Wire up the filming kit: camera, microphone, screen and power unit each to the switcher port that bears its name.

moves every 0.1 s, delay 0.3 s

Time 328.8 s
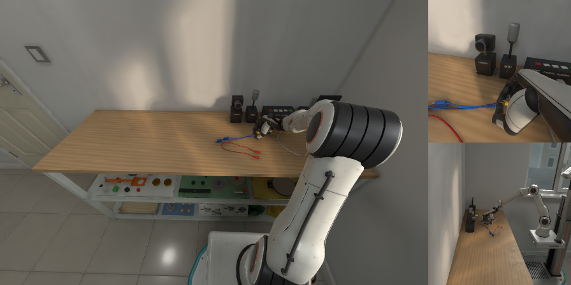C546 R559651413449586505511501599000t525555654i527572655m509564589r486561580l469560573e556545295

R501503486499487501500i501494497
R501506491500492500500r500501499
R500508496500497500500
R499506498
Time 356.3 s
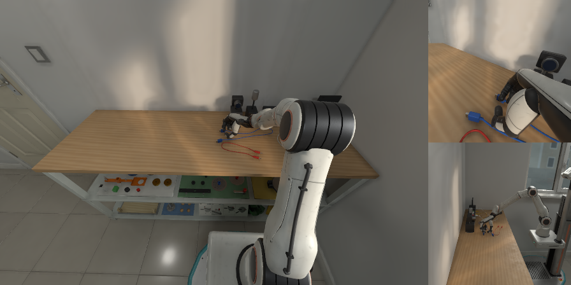C546 R515652418451587500473485595004t524548655i525584656m509562606r486557594l470555585e546547303

R498510502496500499500
R498512502493500498500
R498513501490500497500
R498515500487500496500i497511506
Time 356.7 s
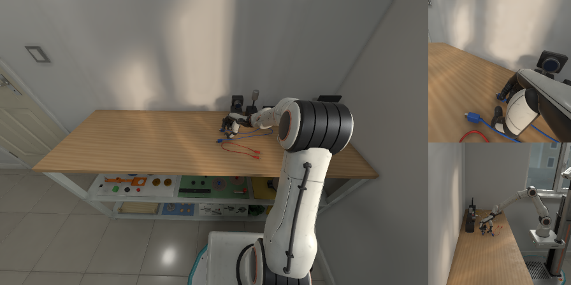C546 R515652419451587499472485595007t524546655i525587656m509562606r486557594l470555585e546548304

R498517499486499496500
R499518498490499497500i496513508
Ri496514510
Ri495515511
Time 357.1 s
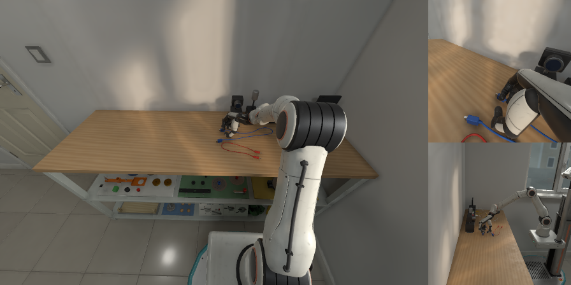C546 R514652420453588491473496596006t524546655i526584653m509562606r486557594l470555585e546550307

Ri495516511
R499517496495500499500t500497500i494520511
R499510496i494522511
R499503497i494523510
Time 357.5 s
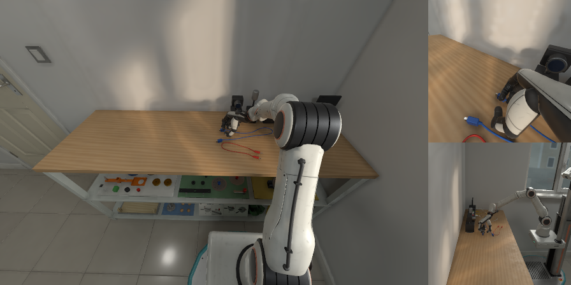C545 R515652421455588486472501596006t524546655i526584653m509562606r486557594l470555585e545550308

R499498498i494523509
R499496500497500499500
R502495504499506500500i500497498
R507494509502513500500i503485493
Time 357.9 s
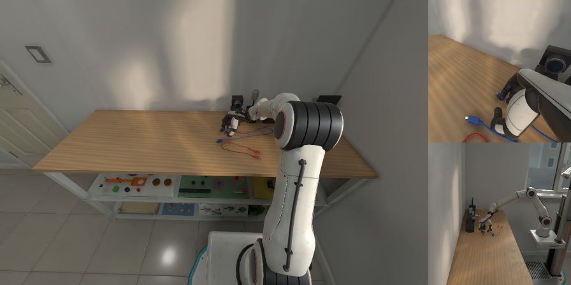C546 R515651420455588485473502596012t524543655i524591658m509562606r486557594l470555585e545550307

R509497510503517500500i503485493
R508499509503516500500i502491496
R505499505502510500500
Ri500498499
